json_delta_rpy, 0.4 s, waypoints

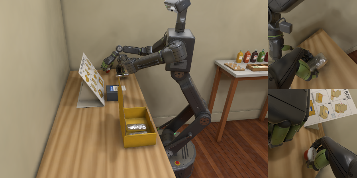R 613 -291 852, 29 -19 -94, 55 83 0, 47, tips 15 14 124, 21 74 126, 4 78 125, -13 71 122, -27 90 109. L 457 -221 840, 0 -1 -100, -35 94 -1, 43, tips 16 -18 124, 21 -77 125, 4 -77 126, -12 -77 122, -27 -73 109. Base. Camera 170 1398 1565, 10 -88 -47, -99 -12 2

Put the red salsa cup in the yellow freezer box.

{"right": {"position": {"x": -56.7, "y": 24.2, "z": 93.7}, "grip": 0.33, "thumb": {"thumb_x": -0.2, "thumb_y": 6.0, "thumb_z": -0.9}, "index": {"index_x": -0.1, "index_y": -3.2, "index_z": -0.3}, "middle": {"middle_x": 0.0, "middle_y": -1.9, "middle_z": -0.5}, "ring": {"ring_x": 0.0, "ring_y": -0.7, "ring_z": -0.1}, "little": {"little_x": 0.0, "little_y": -0.6, "little_z": 0.0}}, "left": {"position": {"x": -32.5, "y": 40.8, "z": 93.6}, "rotation": {"roll": 0.0, "pitch": 0.0, "yaw": -0.1}, "grip": 0.30, "thumb": {"thumb_x": -0.1, "thumb_y": -5.4, "thumb_z": -0.8}, "index": {"index_x": -0.1, "index_y": 3.1, "index_z": 0.0}, "middle": {"middle_x": 0.0, "middle_y": 1.4, "middle_z": -0.4}, "ring": {"ring_x": 0.1, "ring_y": 0.5, "ring_z": -0.2}, "little": {"little_x": -0.1, "little_y": 0.2, "little_z": 0.0}}, "base": {"forward": 0.0, "left": 0.1, "turn_left": 0.0}}
